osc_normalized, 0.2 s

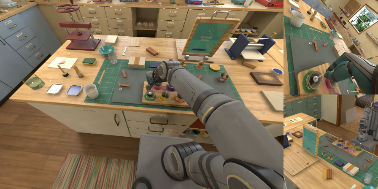R 384 159 143, 2 -2 -100, 87 50 1, 0, tips 12 31 105, 14 43 105, 5 37 61. Base. Head 6 54. Camera 11 166 573, 58 6 -81, 10 -99 0

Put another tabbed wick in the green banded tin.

[0.003, -0.017, -0.086, -0.002, -0.004, 0.001, 0.99, 0.000, 0.000, 0.000, 0.000, 0.000, 0.000, 0.000, 0.000, 0.000, 0.000, 0.000, 0.000, 0.000, 0.000]
